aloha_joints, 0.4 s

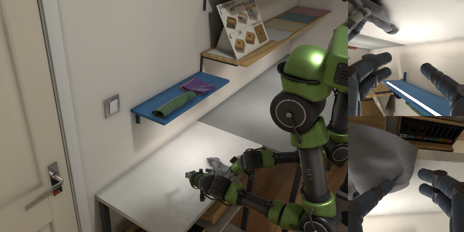R joints -44 -13 101 -48 -82 -47, 426 -40 40, 50 20 -84, -32 95 4, 34, tips 0 -26 145, 12 25 147, -12 25 146. L joints 4 -27 115 37 -23 -146, 458 112 153, 52 -73 -44, 81 59 -3, 40, tips 0 29 146, 12 -28 147, -12 -28 147. Torso joints 715. Camera -189 1071 1093, 55 -67 -50, -76 -64 1
[0.061, -0.470, 1.999, 0.645, -0.407, -2.546, 0.31, 0.000, 0.029, 0.146, 0.012, -0.028, 0.147, -0.012, -0.028, 0.147, -0.765, -0.229, 1.758, -0.838, -1.429, -0.828, 0.27, 0.000, -0.026, 0.145, 0.012, 0.025, 0.147, -0.012, 0.025, 0.146, 0.715]

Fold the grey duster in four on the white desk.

[0.061, -0.470, 1.999, 0.643, -0.408, -2.544, 0.31, 0.000, 0.029, 0.146, 0.012, -0.027, 0.147, -0.012, -0.027, 0.147, -0.793, -0.303, 1.866, -0.911, -1.411, -0.889, 0.34, 0.000, -0.031, 0.145, 0.012, 0.030, 0.147, -0.012, 0.030, 0.146, 0.715]
